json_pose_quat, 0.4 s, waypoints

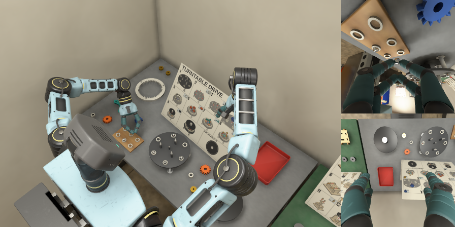R 554 -118 379, 0 0 -100, 0 100 0, 112, tips 19 -66 131, 19 66 131, -19 66 131, -19 -66 131. L 393 313 73, -32 -61 -73, 89 -46 0, 10, tips 18 11 131, 19 -15 130, -19 -7 131, -19 6 130. Base. Camera -68 -455 1310, 42 45 -79, 70 -71 -4
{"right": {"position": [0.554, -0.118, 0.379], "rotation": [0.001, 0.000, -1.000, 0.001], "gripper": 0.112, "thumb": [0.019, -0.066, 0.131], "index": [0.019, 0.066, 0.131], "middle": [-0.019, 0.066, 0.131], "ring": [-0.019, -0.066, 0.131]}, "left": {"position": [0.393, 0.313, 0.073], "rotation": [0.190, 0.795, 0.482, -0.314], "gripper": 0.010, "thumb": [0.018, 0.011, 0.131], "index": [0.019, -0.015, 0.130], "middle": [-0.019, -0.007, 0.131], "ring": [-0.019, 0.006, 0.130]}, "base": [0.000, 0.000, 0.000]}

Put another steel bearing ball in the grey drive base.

{"right": {"rotation": [0.001, 0.000, -1.000, 0.000]}, "left": {"position": [0.413, 0.254, 0.089], "rotation": [0.146, 0.853, 0.370, -0.338], "gripper": 0.000, "thumb": [0.018, 0.008, 0.130], "index": [0.021, -0.011, 0.129], "middle": [-0.019, -0.004, 0.129], "ring": [-0.019, 0.002, 0.129]}}
